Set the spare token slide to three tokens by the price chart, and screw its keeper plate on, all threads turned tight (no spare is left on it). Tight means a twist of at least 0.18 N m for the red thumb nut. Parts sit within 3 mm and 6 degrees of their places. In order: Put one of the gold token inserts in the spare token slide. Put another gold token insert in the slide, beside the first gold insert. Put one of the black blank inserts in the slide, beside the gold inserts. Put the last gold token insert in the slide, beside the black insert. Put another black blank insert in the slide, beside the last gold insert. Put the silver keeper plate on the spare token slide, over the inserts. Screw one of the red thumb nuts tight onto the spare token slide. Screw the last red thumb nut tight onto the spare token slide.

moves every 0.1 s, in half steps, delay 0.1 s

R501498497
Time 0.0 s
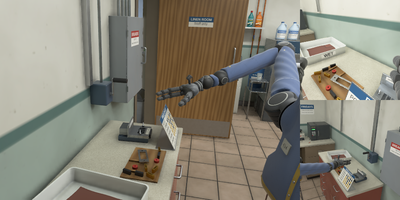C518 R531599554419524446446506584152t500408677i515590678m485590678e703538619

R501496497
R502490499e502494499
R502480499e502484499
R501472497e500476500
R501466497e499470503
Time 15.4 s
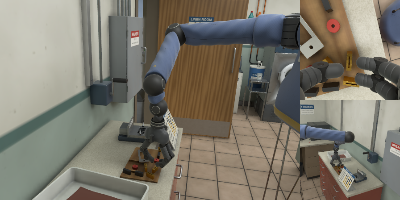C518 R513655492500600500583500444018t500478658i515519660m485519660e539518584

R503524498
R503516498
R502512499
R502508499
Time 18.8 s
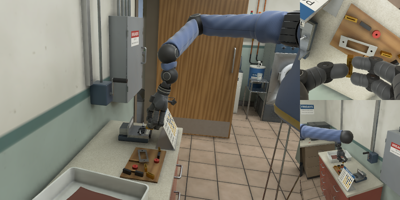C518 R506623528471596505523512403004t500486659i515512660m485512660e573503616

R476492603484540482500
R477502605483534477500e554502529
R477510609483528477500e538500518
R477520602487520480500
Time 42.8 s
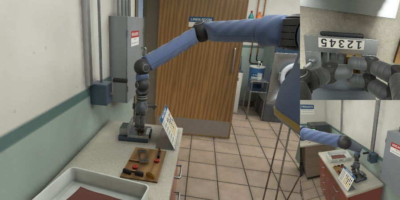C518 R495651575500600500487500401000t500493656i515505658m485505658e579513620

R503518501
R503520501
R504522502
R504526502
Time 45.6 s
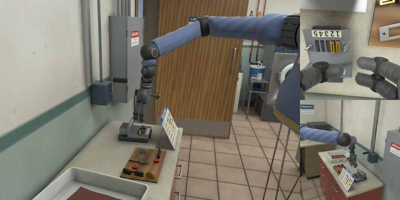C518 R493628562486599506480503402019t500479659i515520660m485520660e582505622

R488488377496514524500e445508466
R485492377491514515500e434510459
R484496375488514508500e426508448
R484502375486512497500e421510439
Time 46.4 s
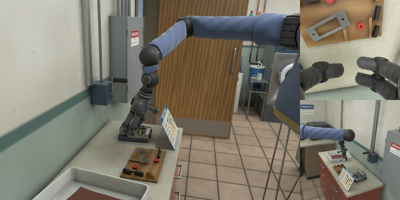C518 R485626508475597502459492409019t500479659i515520660m485520660e550506598

R485560403496510467500e418540394
R491576430498506475500e439548416
R495580458500502486500
R501572483500500493500
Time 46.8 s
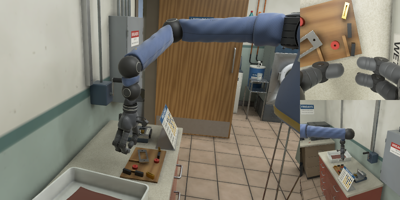C518 R482638488497600501452499413019t500479659i515520660m485520660e533513576

R501548494
R503528498
hold
hold
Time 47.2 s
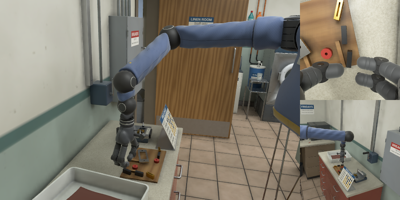C518 R482651486501600501452501413019t500479659i515520660m485520660e531521571

hold
hold
hold
R503498501
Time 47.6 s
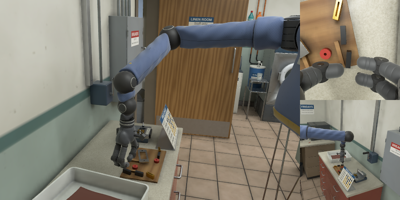C518 R482651486500600501452501412019t500479659i515520660m485520660e531521571

R503498501
hold
R502496499
hold
hold
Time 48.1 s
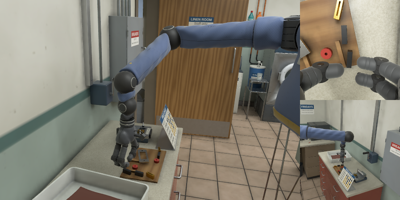C518 R482651486500600500452500413019t500479659i515520660m485520660e531521572

R502508499
R502520499
R501528497
R501530497498502501500
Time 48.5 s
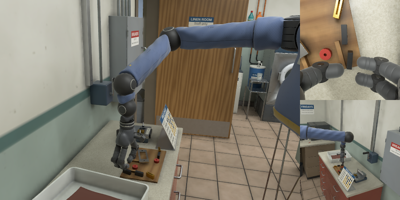C518 R482654487500600501452501413019t500479659i515520660m485520660e531522571

R503526498e501514497
R502520499e500510496
R501512497
R503512498
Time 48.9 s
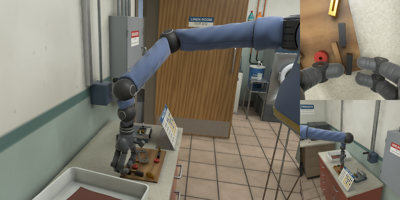C518 R481659487500600500451500413019t500479659i515520660m485520660e531525570

hold
hold
hold
Rt500506500i500495500m500494500
hold
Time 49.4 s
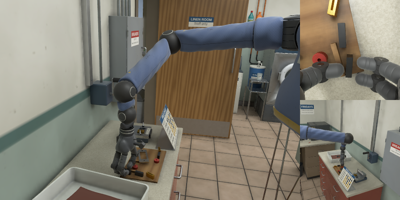C518 R482661486500600500451500413019t500479659i515520660m485520660e531526570

Rt500506500i500495500
Rt500504500i500495500m500494500
Rt500503500i500495500m500494500
Rt500498500i500498500m500498500
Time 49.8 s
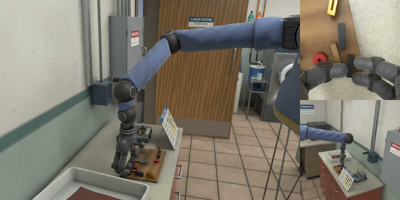C518 R482661486500600500451500413008t500485659i515515660m485515660e531526570

Rt500501498i500498498m500498498
hold
R502496499t500504498i500498499m500498499
R503492498
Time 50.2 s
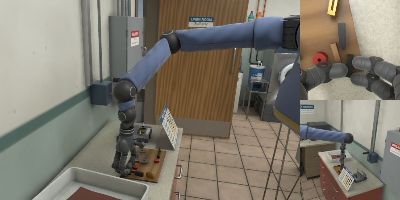C518 R482661486500600500451500413005t500485658i515513660m485512660e531526570

R503478498
R502458499i500498499m500497498
R502434503501498502500t500504499i500497499m500496498
R504412510502496506500t500504498e511452524
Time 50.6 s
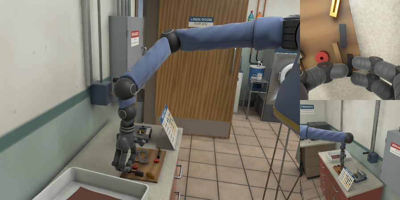C518 R482658487500600500451500413004t500486658i515513660m485512661e531524571

R511398524501494513500t500505498i500496499m500495498e526438548
R516394547503490524500t500506497i500496498m500494497
R524410575505488530500i500495498
R525426595505486535500t500507496m500493497
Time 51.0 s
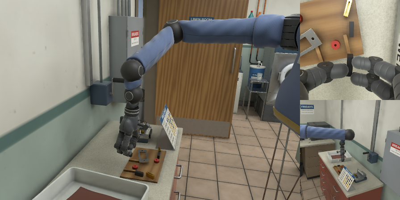C518 R482640491492600500454497411004t500486659i515512660m485512661e537512582

R527452609509486532500e598480608
R527466616512486526500e601486599
R526476619514486515500e598492587
R526486623515486505500e600498579
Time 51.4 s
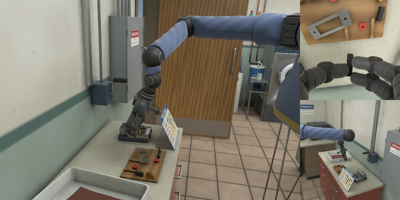C518 R487625515467594504466492406003t500486659i515512660m485512661e557506604

R525492624514486496500e591498568
R523496625513488487500e579496554
R522502624510488479500e564494540
R523508621507488470500e546494528
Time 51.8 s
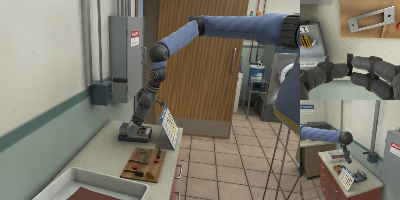C518 R492624538467594509475500403003t500486659i515512660m485512661e576505618

R520522617503490467500e533502519
R517534615498492468500e522506512
R516556599498496475500e512520507
R512570571499498484500e497524499
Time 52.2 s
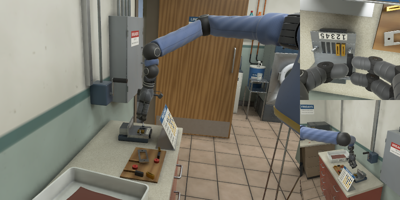C518 R497629567489599509485507401003t500486659i515512660m485512661e585504623

R510576541501500490500
R505564516
R504540502
R503516498
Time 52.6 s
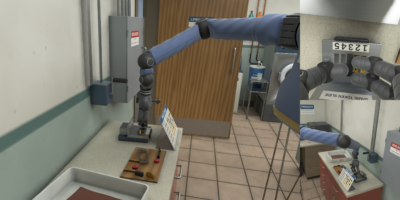C518 R499644578498600508487507401003t500486659i515512660m485512661e583509622

hold
hold
hold
hold
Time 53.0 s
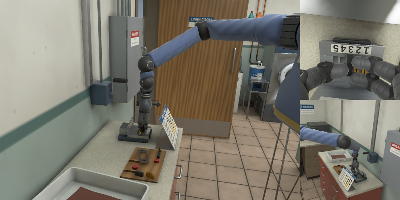C518 R499647578497600508486508401003t500486659i515512660m485512661e583510622

hold
R501496494
hold
hold
hold
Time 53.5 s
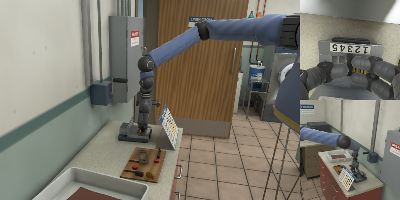C518 R499647578497600508486508401003t500486659i515512660m485512661e583510622

R494498502499500503500
R488500503500500504500
R485502502503500505500
R487504501503500505500
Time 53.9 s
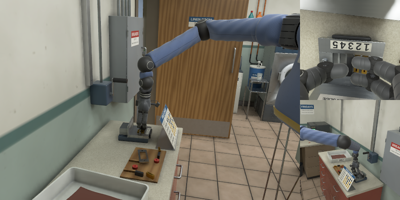C518 R497647579496600508486507401003t500486659i515512660m485512661e583511622

R493506500
R500508500t500508495m500493495
R503508498
R503508498
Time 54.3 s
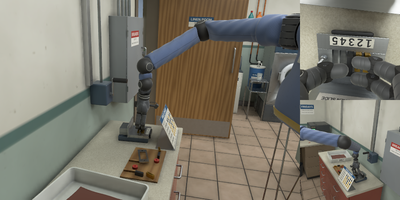C518 R495649579494599509486508401003t500486659i515512660m485512661e582512621

R502504496
R502500496
R504498495
hold
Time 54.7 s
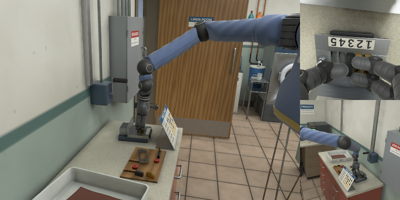C518 R495651579494599509486508401003t500486659i515512660m485512660e581512621

R503498498496500498500
R499498498494500494500
R498500501492500491500
R498500501495500492500
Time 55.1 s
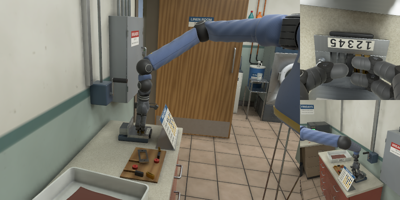C518 R495651579496600507487506401003t500486659i515512660m485512660e581513621

R498500501497500495500
hold
hold
Rt500506497i500496498m500494498
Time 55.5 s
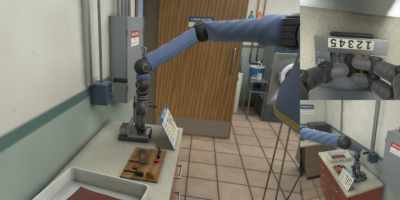C518 R495651579500600504487504401003t500486659i515512661m485512660e580513620

Rt500502499i500499499m500498499
Rt500499500i500501500m500501500
Rt500498500i500502500m500502500
Rt500496500i500504500m500504500
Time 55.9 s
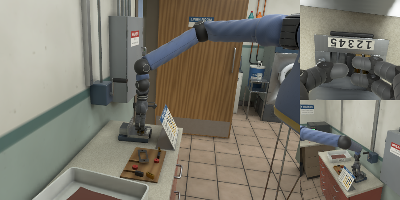C518 R495651579500600504487504401004t500486659i515512660m485512660e580513620

Rt500496500i500504500m500504500
hold
Ri500502500
hold
R503496498
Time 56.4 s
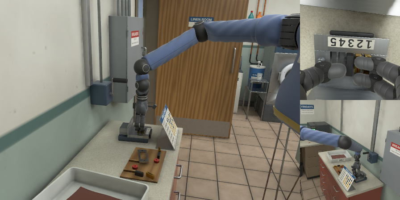C518 R495651579500600504487504401011t500482658i515516660m485516660e580513620

R503494498
R502492499t500498501
R502488499e493494497
R502484499
R502482496
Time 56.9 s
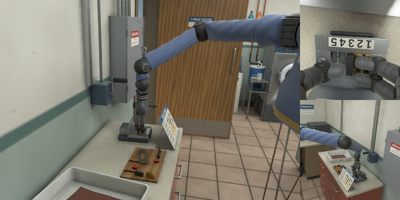C518 R495651579500600504487504401013t500481659i515517660m485517660e580512620

Rt500501500
hold
R502496499
hold
hold
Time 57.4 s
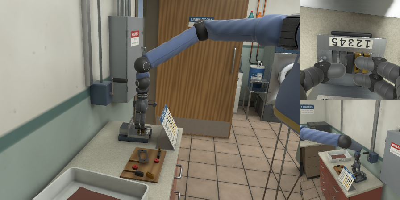C518 R495649579500600504487504401013t500481659i515517660m485517660e580511620

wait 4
R504498500503500498500t500505499i500495499m500495500
R507500500505500497500
R506500498t500505500i500495500m500495500
R505500497t500504500i500495500m500495500
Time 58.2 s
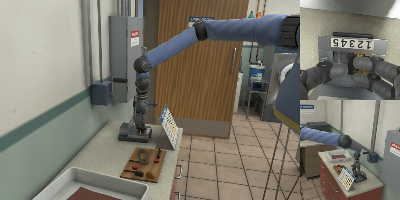C518 R496649580501600506487506401005t500485658i515513660m485513660e579511620

R502500496t500503500i500496500m500495500
R502500496t500504500i500495500m500495500
R501502497t500499500i500500501m500499500
R502504499t500501499i500498499m500499499
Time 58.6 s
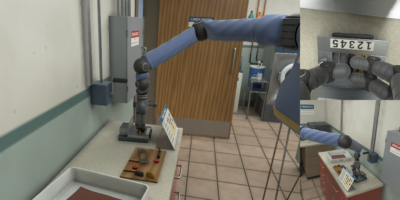C518 R496650579501600506487506401000t500490659i515508660m485507660e579511619

R503506498t500504497i500497498m500497498
R503508498t500506497i500495498m500495498
R504510500i500496498m500496499
R504510500t500502500i500499500m500499501
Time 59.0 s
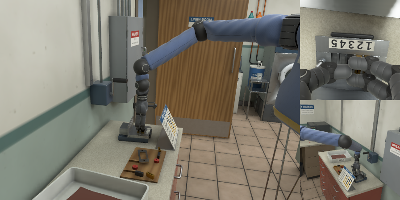C518 R496651579501600506487506401000t500492657i515506658m485505658e578512619

R503514501502500499500t500499501i500501502m500501502
R504518502t500501500i500500501m500500501
R504520502t500503499i500498500m500498500
R505522504
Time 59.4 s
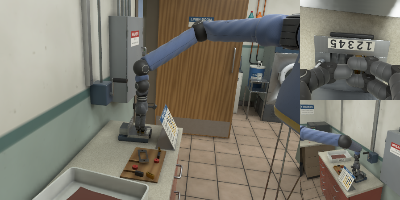C518 R495652579501600507487507401000t500492656i515505657m485504657e577512619

R505524504
R505526504
R505528504
R505528504
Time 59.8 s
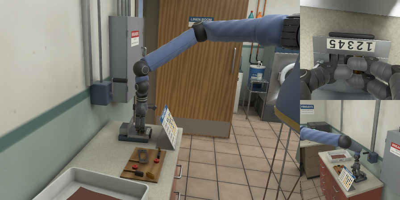C518 R495653579501600507487507401000t500493655i515505656m485504656e577513618

R506528506
hold
R505518504
R507510503
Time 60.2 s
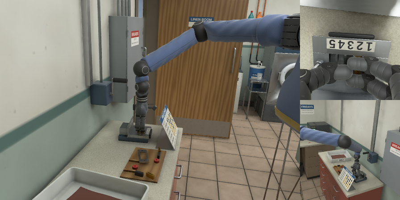C518 R495653579501600506487506401000t500493655i515505656m485504656e577513618

R507502503
R506498501
R506498501
hold
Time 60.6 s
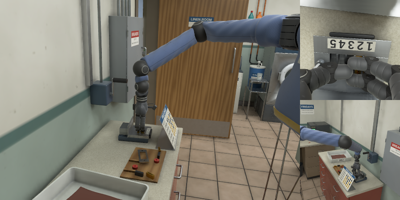C518 R495653579501600507487507401000t500493656i515505657m485504658e577513619

hold
hold
R504492500t500501499i500499500m500499500
R504482500t500495500i500506501m500506501
R503464498t500488502i500512502m500513502e508482505
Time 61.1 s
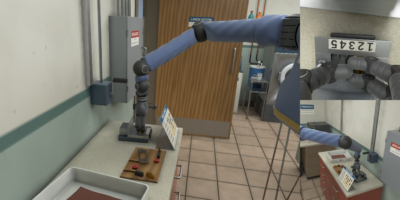C518 R496652580502600507487507401000t500492657i515505658m485505658e578513619

R504446495501498502500t500487503i500514502m500515502
R504424488501488502500t500491501
R507410481502476503500
R507404467505464511500
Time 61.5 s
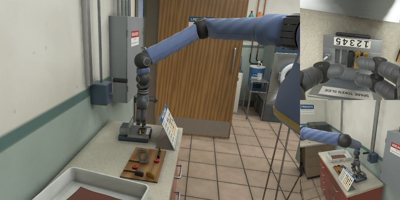C518 R496640578500600507492507401017t500479659i515519660m485519660e581508621

R510410453508456516500e531468516
R513424439512450519500
R514440429512448519500
R514458422514448517500
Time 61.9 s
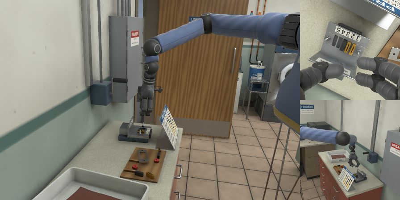C518 R497624570487599510519513403019t500479658i515520660m485520660e587501624

R513468420515448516500
R512476419516446514500e490496495
R514480418516444511500e482492490
R514484418516444506500e474490486
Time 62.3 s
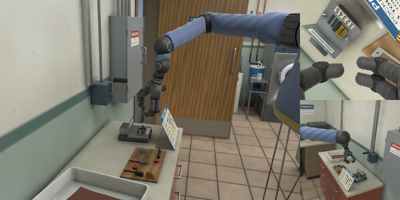C518 R499616552469594512556529422019t500479658i515520660m485520660e587500624

R514490418515444502500
R512492419516444499500
R512494419517444496500
R512498419516444495500
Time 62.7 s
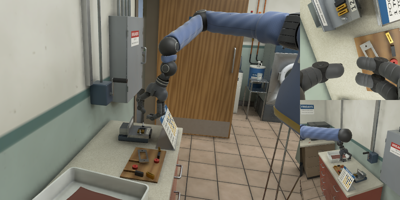C518 R501615535463593510582537456019t500479658i515520660m485520660e578498619

R512500419516444495500e453492468
R514502418516446495500e451488465
R513502416515446493500
R511506417513446491500
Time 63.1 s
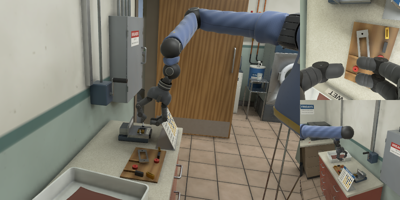C518 R504615518464593505593536496019t500479658i515520660m485520660e566496610

R511510417513444487500
R511516417511446481500e438498444
R508522416509448477500e437498438
R508532416508450476500e437506436
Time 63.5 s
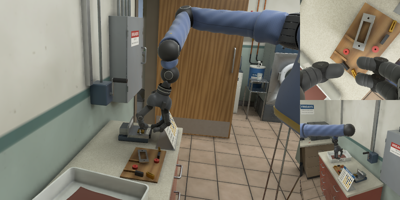C518 R506618501473596501590524536019t500479658i515520660m485520660e552495598

R510546423507450474500e440520432
R507560429505452475500e441530431
R504578440504456476500e446544430
R505590459503468482500
